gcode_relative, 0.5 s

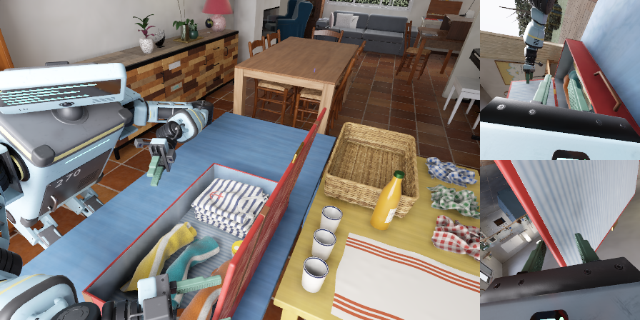R 829 -291 283, 73 68 0, -66 71 26, 57. L 428 16 193, 37 -90 -23, -4 23 -97, 33. Base. Camera 967 -540 740, -35 77 -54, 90 44 4

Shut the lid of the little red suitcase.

T1 G91 G1 X4.1 Y3.8 Z-0.1
T2 G91 G1 X-7.9 Y-0.7 Z-4.6 A-6.5 B0.0 C0.0 S33.5
